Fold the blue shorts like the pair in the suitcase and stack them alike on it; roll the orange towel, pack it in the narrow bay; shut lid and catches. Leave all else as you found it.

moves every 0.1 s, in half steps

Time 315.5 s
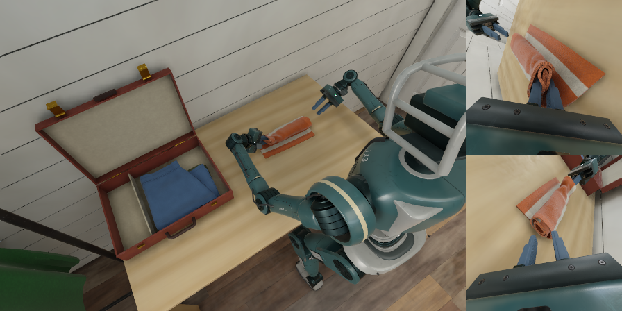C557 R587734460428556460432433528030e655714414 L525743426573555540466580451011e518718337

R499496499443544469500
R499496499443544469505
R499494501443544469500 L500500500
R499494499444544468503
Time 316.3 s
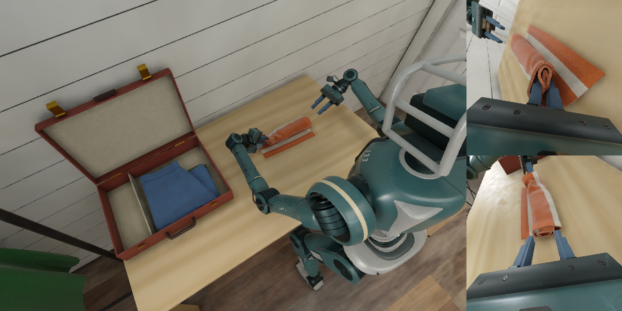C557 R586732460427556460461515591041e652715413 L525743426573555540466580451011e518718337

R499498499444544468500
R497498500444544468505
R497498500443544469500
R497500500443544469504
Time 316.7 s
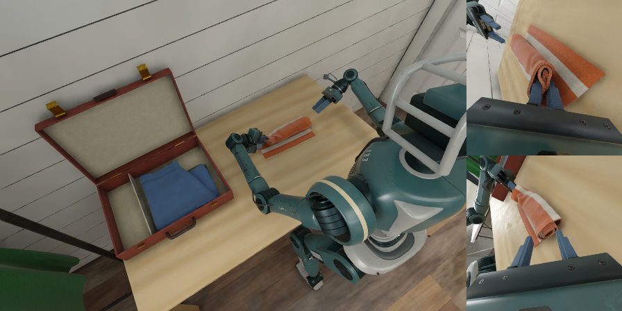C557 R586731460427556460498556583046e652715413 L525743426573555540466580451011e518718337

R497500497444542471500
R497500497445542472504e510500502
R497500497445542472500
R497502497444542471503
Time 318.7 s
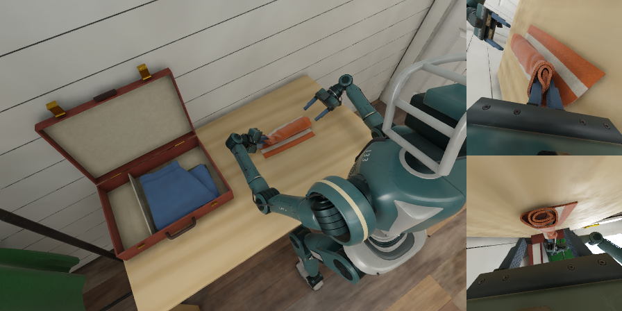C557 R579733456424550459548501412076e647718409 L525743426573555540466580451011e518718337

R489500491500500500500
R481500483500500500497
R476498478
R479498481
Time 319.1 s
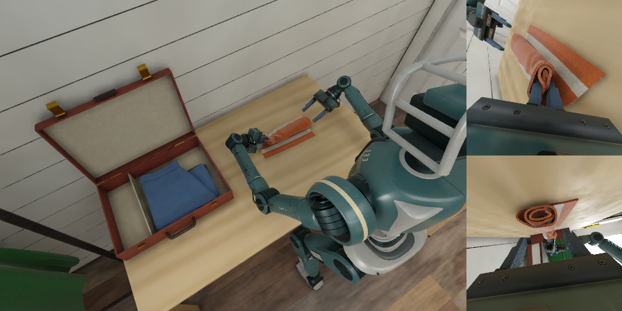C557 R576733453424550459548501412073e646719407 L525743426573555540466580451011e518718337

R483500486
R489502488
R493504493
R497506497
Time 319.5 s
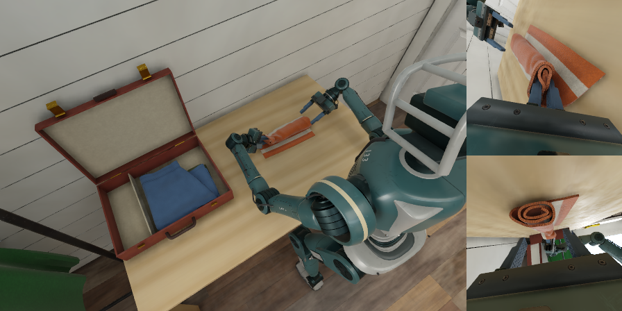C557 R573733450424550459548501412073e645720405 L525743426573555540466580451011e518718337

R499512499
R499520499
R499526499
R499530499
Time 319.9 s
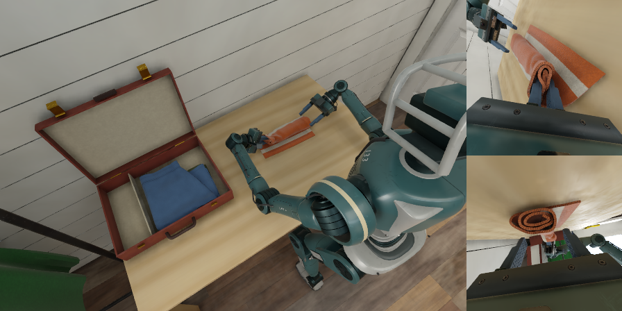C557 R573737450424550458548501413073e645721405 L525743426573555540466580451011e518718337

R499532499
R501532499
R501520499
R500508500
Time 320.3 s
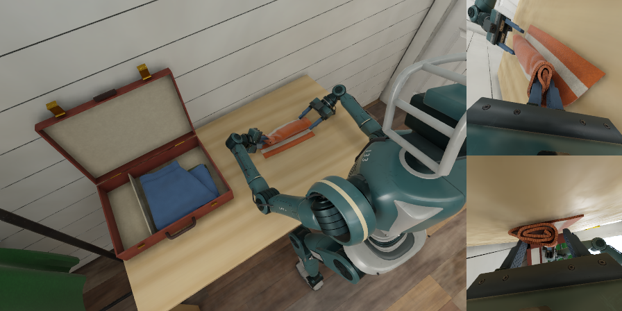C557 R573743450424550459548501412073e645722404 L525743426573555540466580451011e518718337

hold
hold
hold
R499500504500500500494
R496500510
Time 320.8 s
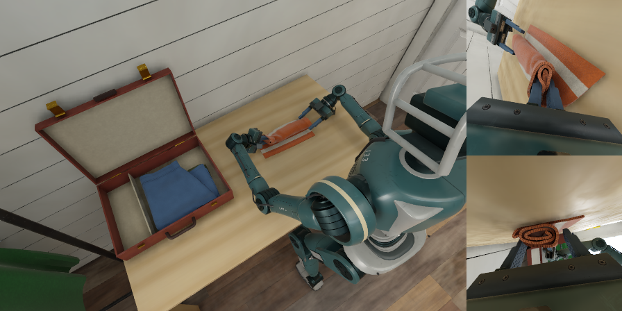C557 R572743450424550459548501412069e645721404 L525743426573555540466580451011e518718337

R494498511500500500494
R494500508
R496500507500500500494
R496500507
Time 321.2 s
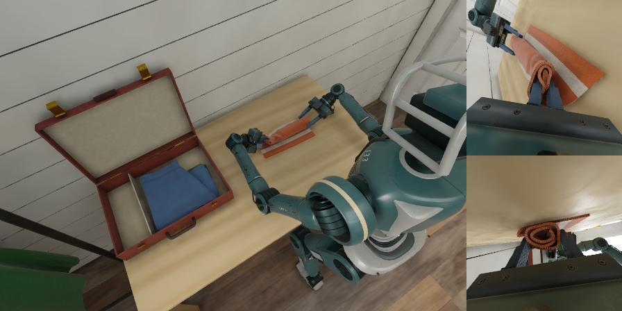C557 R571743452424550459548501412057e643720406 L525743426573555540466580451011e518718337

R496500507500500500494
R496500507
R497500506500500500494
R497500506
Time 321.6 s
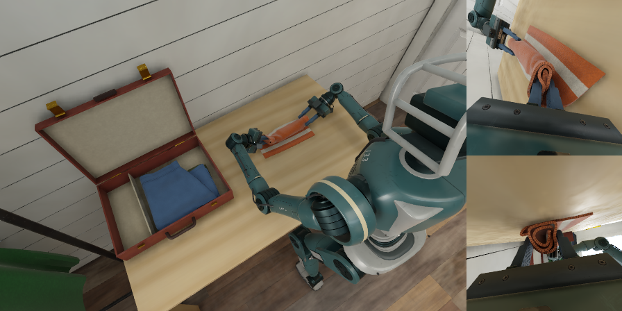C557 R570743453424550458548501412045e642718407 L525743426573555540466580451011e518718337

R499500504500500500494
R499500504
R500502503500500500494
hold
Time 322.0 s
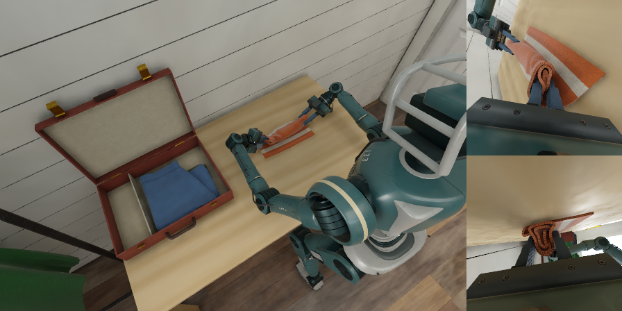C557 R570743454424550458548501412033e642718408 L525743426573555540466580451011e518718337

R500500500500500500494
hold
R499500501500500500494
hold
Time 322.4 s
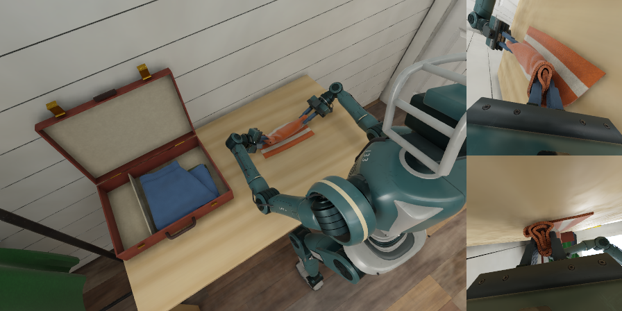C557 R570743454424550458548501412023e642718408 L525743426573555540466580451011e518718337

R500502500501500499494
hold
R501502501500500500494
R501504501
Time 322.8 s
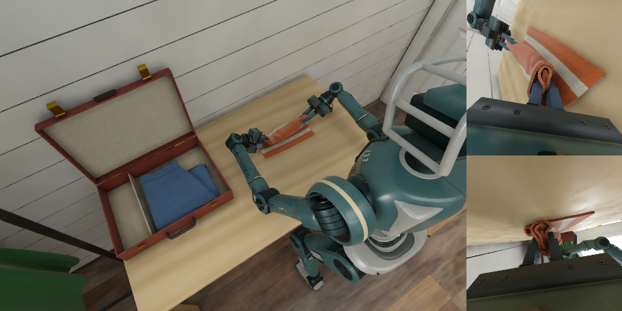C557 R570742455424550459548501412017e642718408 L525743426573555540466580451011e518718337

R503504500499500499494
R501504499
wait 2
R503504500501500499494
hold
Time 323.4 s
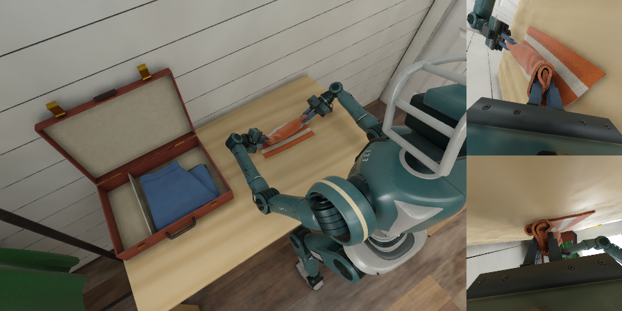C557 R570742455424550459548501412015e642718408 L525743426573555540466580451011e518718337

hold
hold
L500500500499500501490
hold
L500500500500500500511
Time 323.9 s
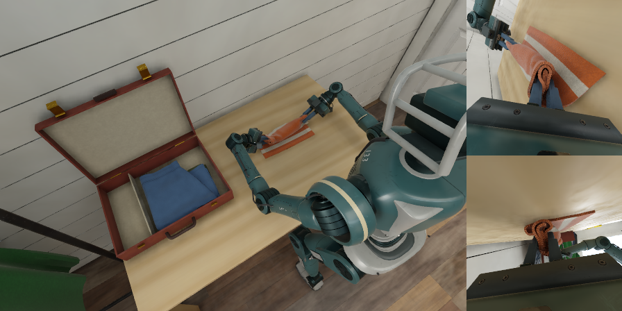C557 R570742455424550459548501412015e642718408 L525743426573555540466580451010e518718337

hold
hold
hold
L497500500499500501497
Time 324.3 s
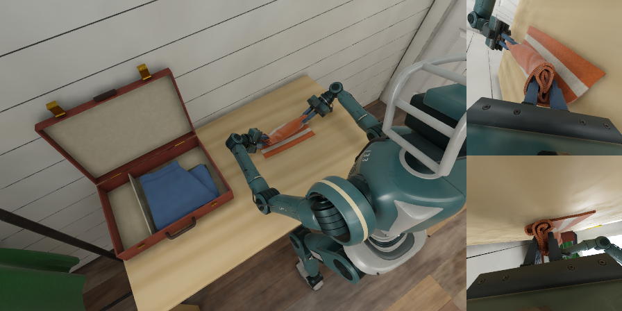C557 R570742455424550459548501412015e642718408 L525743426573555540466580451021e518718337

L494500497
L490500496
L487500493
L483500491
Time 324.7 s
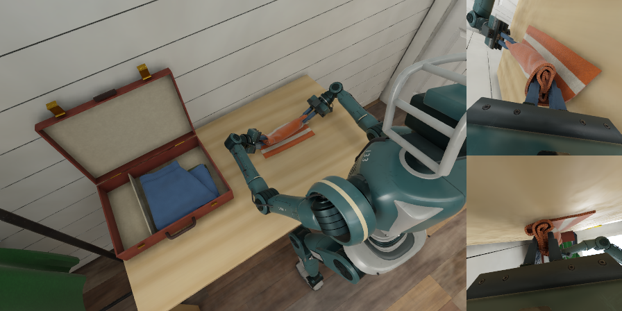C557 R570742455424550459548501412015e642718408 L524743425573556540466580450018e517718336

L480500488
L476500487500500500503
L473500487
L475500488
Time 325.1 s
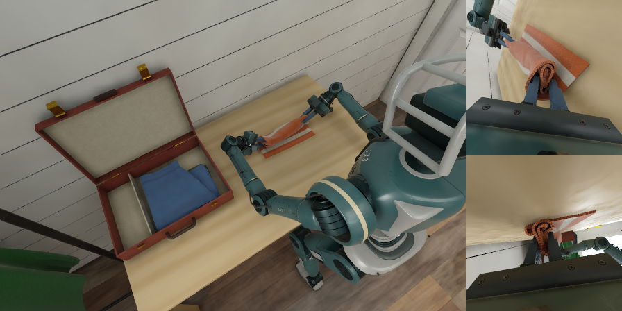C557 R570742455424550459548501412015e642718408 L519743422573556540466580450021e515717335

L478500488500500500497
L479500487
L480500488
L483494491496498499504
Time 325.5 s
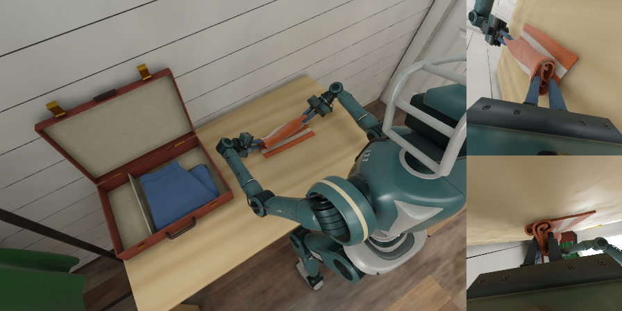C557 R570742455424550459548501412015e642718408 L514743420573556540466580450018e513717334

L485482493489492494500
L485472493486488491506
L487466493485486490500
L493470496475480485509
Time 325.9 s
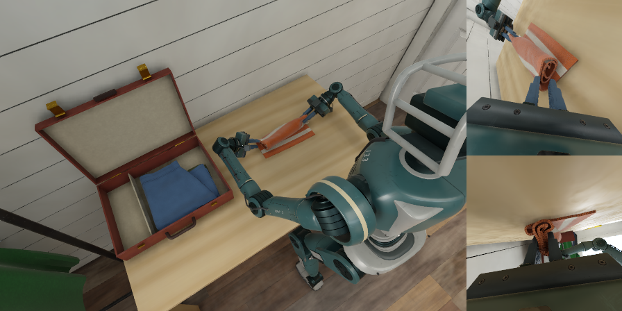C557 R570742455424550459548501412015e642718408 L511738418573555540474577441018e511715333

L499480499459470478500
L501488501450462474506
L501490501447460471500
L501490501447460471503
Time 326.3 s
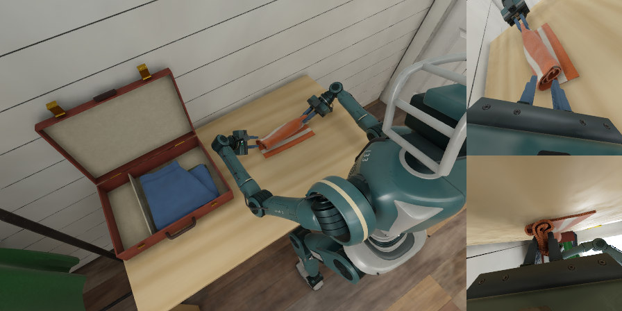C557 R570742455424550459548501412015e642718408 L511734418573556540504554416029e511715334

L500492500445458469500e511504509
L500492500445458469503
L503494500445458469500
L501494501447458471503
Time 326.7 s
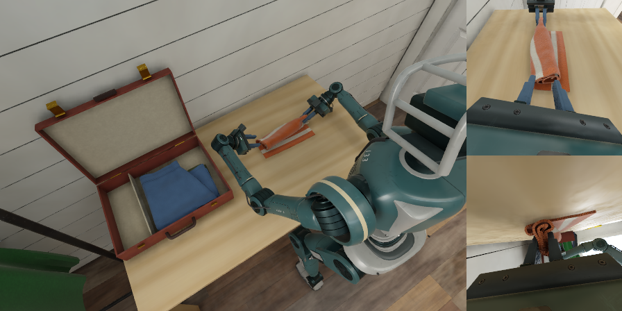C557 R570742455424550459548501412015e642718408 L511733418573556540539514409035e513716335

L501496501447458471500
L501496499447458471500
L503496500445460469500
L503496500445458469505e499498501
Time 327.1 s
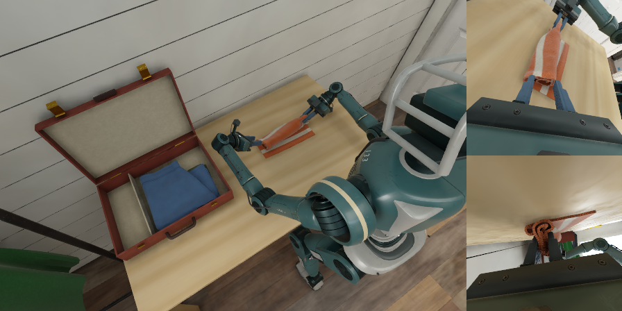C557 R570742455424550459548501412015e642718408 L512732418572556540563470428038e514716336

L501498501447458471500e493498496
L500500500447458471503
L503500500445458469500
L504498501444458468504
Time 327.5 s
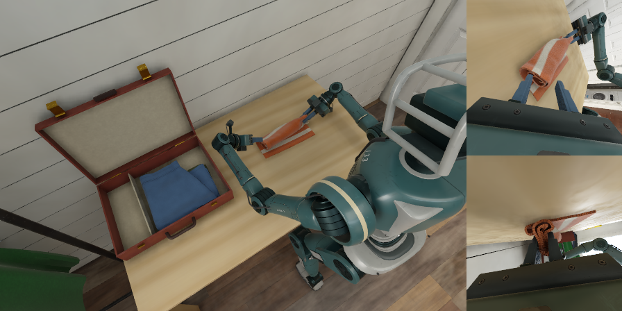C557 R570742455424550459548501412015e642718408 L512731418572556540569435468046e514716336

L504498501444456465500e500500500
L504500501444456465503e493500493
L504502501441456465500
L508502503441456465504
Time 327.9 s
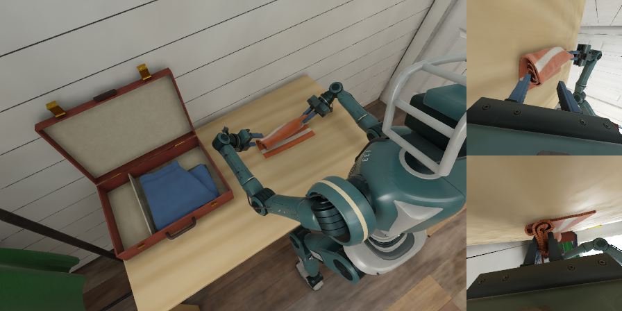C557 R570742455424550459548501412015e642718408 L513731418573555540552417519053e514716336

L510500504440454464500
L510502504440456464504
L510500504440456464500
L513500504441456465503
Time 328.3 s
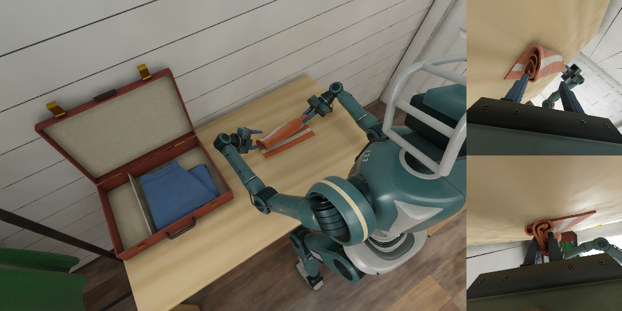C557 R570742455424550459548501412015e642718408 L515731419574553541516427566061e517717337

L514502506440456464500e501504496
L514504506440458464504e499502496
L511504506440458464500
L514502506440458464504
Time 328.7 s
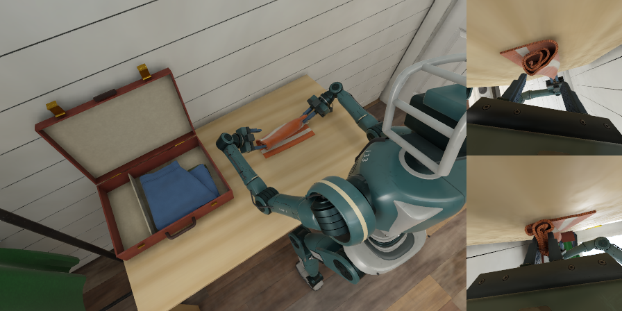C557 R570742455424550459548501412015e642718408 L518732420575551541476463590068e518718337

L517502506440458464500
L513502504452468471500
L506502503476484487500
hold
